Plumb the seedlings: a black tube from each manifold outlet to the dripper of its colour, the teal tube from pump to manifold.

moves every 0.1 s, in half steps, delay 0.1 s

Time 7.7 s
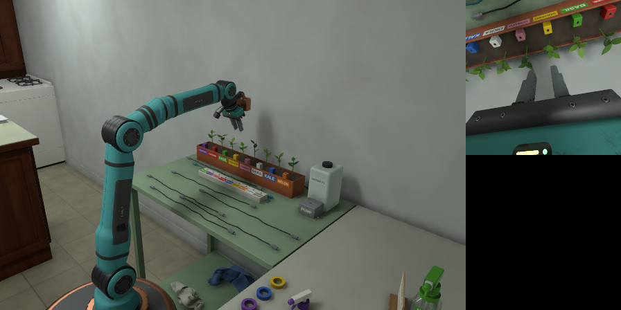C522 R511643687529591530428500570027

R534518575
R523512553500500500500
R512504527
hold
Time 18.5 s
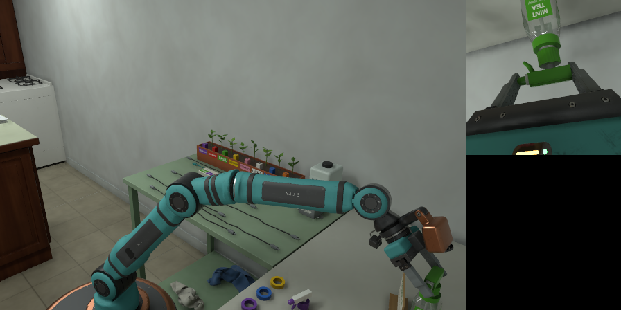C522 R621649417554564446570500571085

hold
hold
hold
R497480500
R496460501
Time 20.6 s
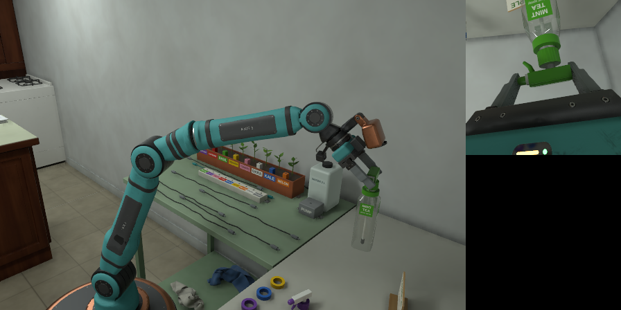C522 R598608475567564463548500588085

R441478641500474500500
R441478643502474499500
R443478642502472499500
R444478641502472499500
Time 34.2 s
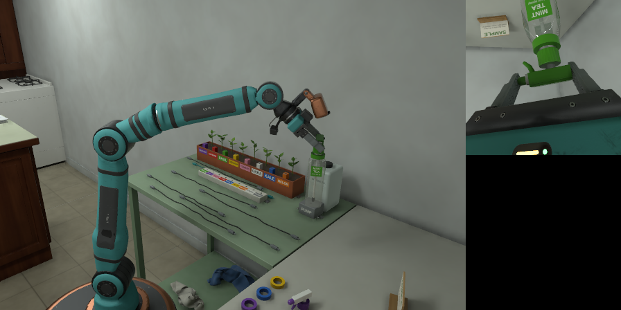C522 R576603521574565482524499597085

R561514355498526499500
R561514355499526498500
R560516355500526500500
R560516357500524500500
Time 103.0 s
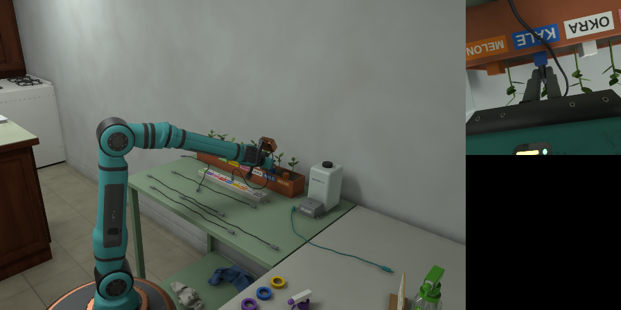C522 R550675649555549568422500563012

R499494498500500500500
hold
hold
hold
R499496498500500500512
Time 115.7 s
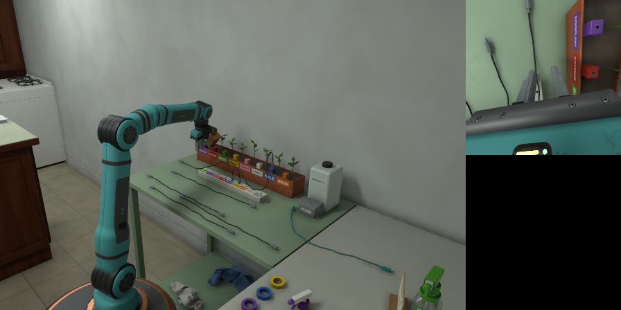C522 R457677705490596526563486576027

R449510607530542518500
R455508593525534514500
R468506571519526509500
R477504550515518507500
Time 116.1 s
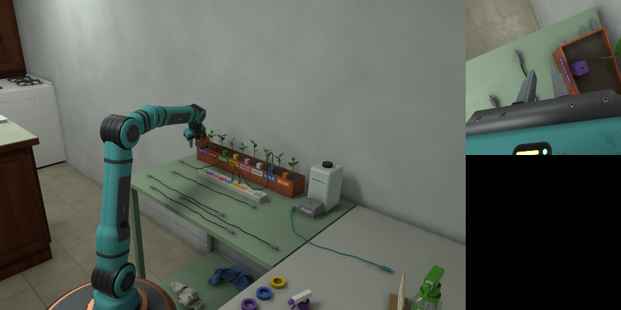C522 R448679725489589545583484554027

R490500524
hold
hold
hold
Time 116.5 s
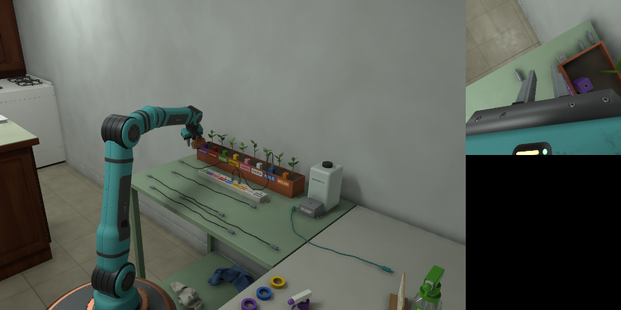C522 R445680732490586551587483546027

R499496497
hold
hold
R500496496
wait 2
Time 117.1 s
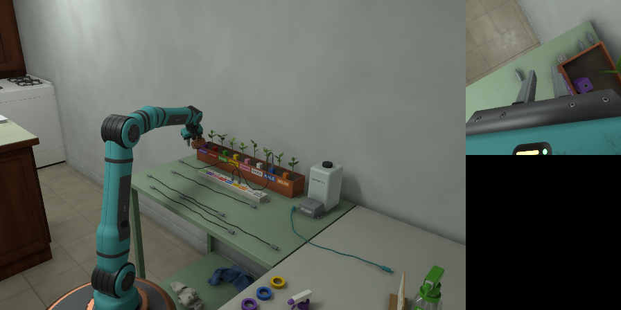C522 R445680732490585551587483546027

hold
R489510492499494502500
R473526486497488505500
R457546479494478511500
R447560477489470515500
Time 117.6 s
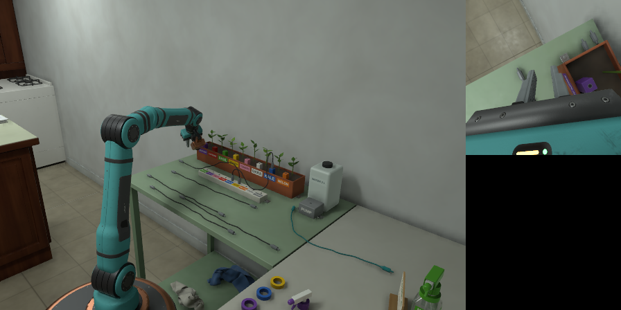C522 R443682731487586550586484549027

R445570476487466518500
R448570477487466515500
R462562481491476511500
R475552486495486506500
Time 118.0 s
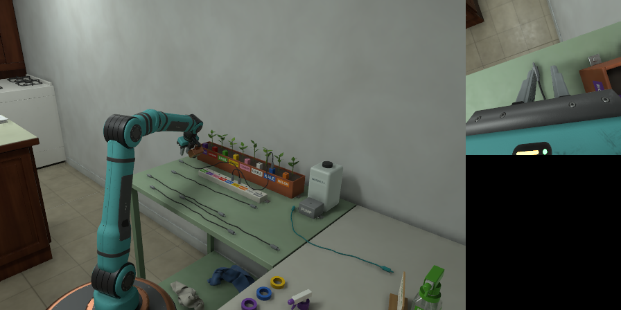C522 R433694727470587540576496565027

R488538492497494503500
R494528494
R500516497
R500508497
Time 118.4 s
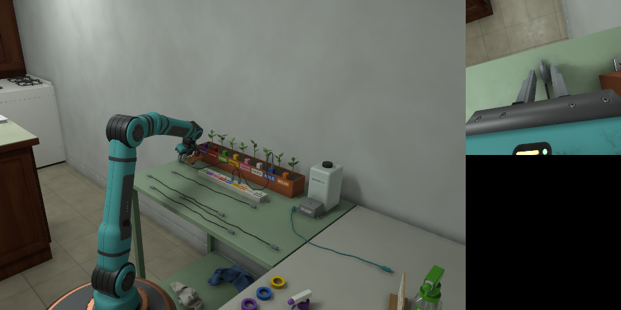C522 R430703726465587536571500570027

hold
R500498497
R500496497500500500473
hold
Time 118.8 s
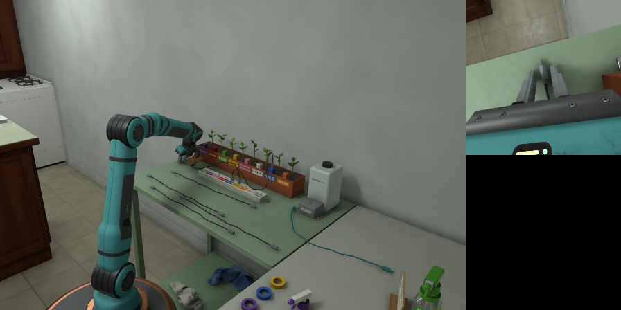C522 R430704726465587536571500570027

hold
hold
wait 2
R504484496500498500500
R511468491497496497500
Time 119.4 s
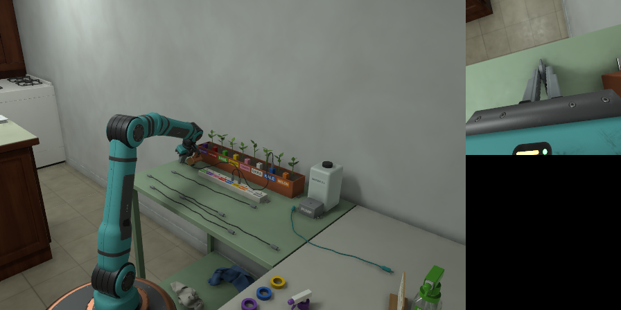C522 R430704726465587535571500570012

R525450480490488490500
R540442469483478480500
R556438457476468470500
R568440450472462463500
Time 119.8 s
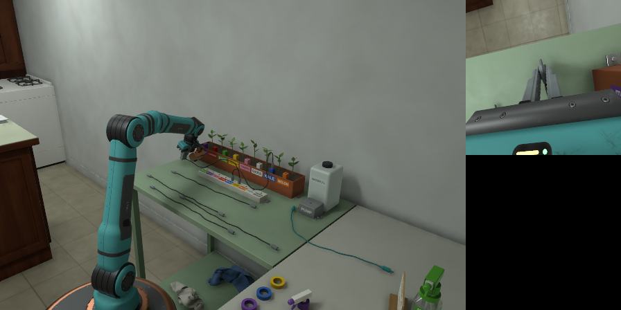C522 R434697723468590529567500575012

R573444447472458459500
R574452448473456455500
R570456450477454451500
R568460449481454449500
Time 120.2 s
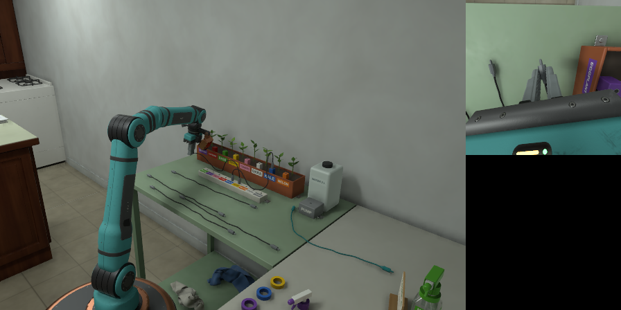C522 R447687714487599507546499589012

R568460449484456448500
R569464449486456448500
R570464450489456445500
R568466452493454444500
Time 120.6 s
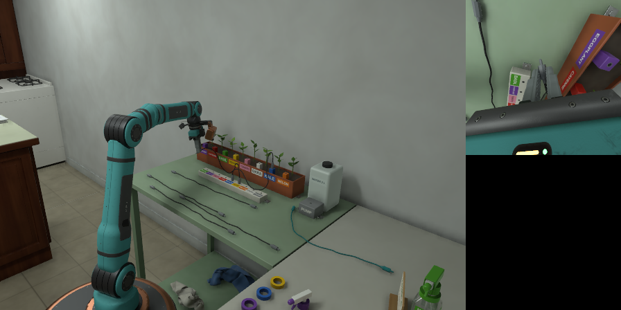C522 R459681705517598497519499598012

R569466453499454444500
R570466452503454446500
R575466451507454446500
R577466453511454447500
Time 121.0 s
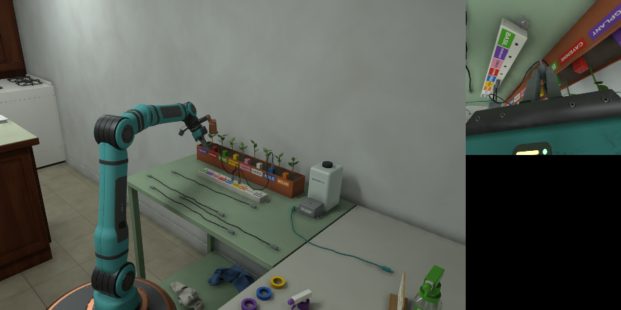C522 R472675697549587505491500600012

R585468453515454448500
R589470455518456451500
R590478461518462457500
R582486472516468463500
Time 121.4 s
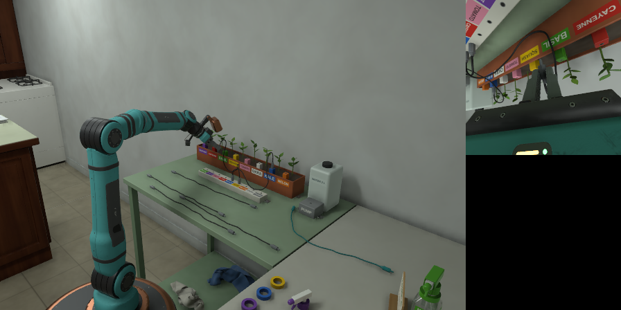C522 R487669689570566527464500593012

R566498486514478475500
R547504495507486486500
R527504501
R512502500501498498500
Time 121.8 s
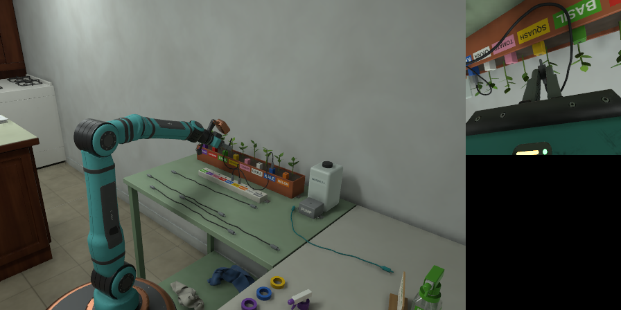C522 R500668686574551544449500586012

hold
hold
hold
hold
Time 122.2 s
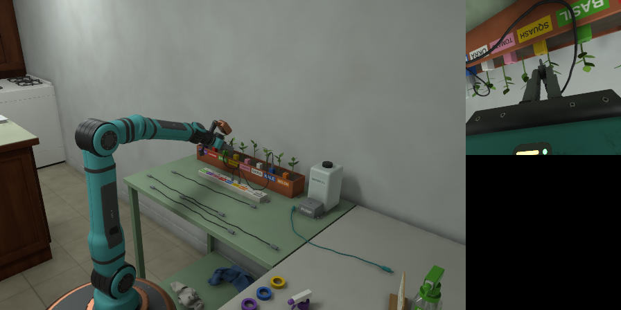C522 R502669686574550544449500586012

R498498499
R503502502501500498500
R514510508503500495500
R524514514
R529512517
R524506514
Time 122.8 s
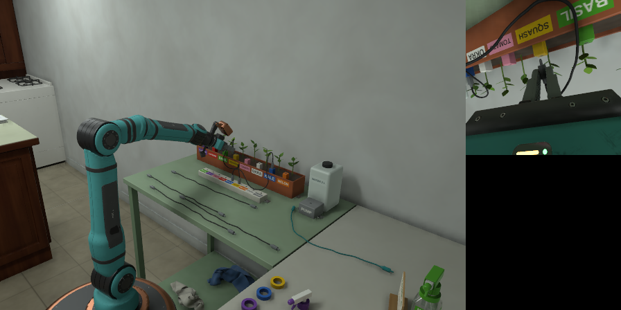C522 R504670688575548545449500586012

R515500507
R506498501501500498500
R503502499
R500510500
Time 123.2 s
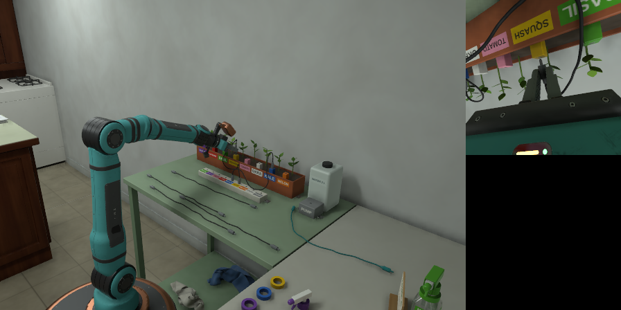C522 R507672690575548545449500586012

R498514499
R498516499
R501520498498500503500
R501526498
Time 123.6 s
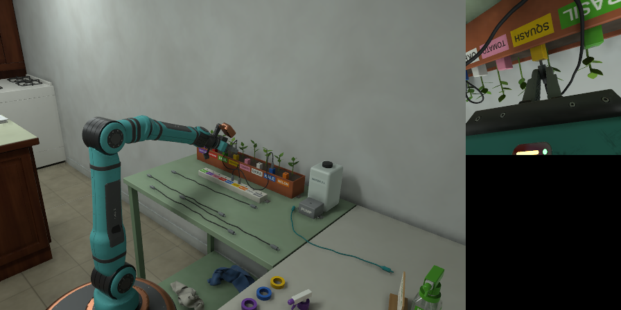C522 R507673690576547545449500586012

R503528499497500505500
R503530499497500505500
hold
hold
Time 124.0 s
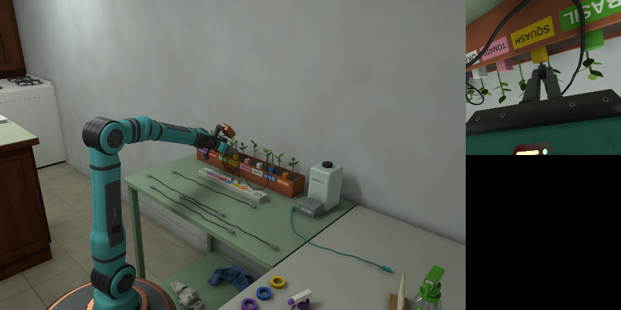C522 R507674690576546546448500586012

hold
hold
R500518500
R498512499
R499514497
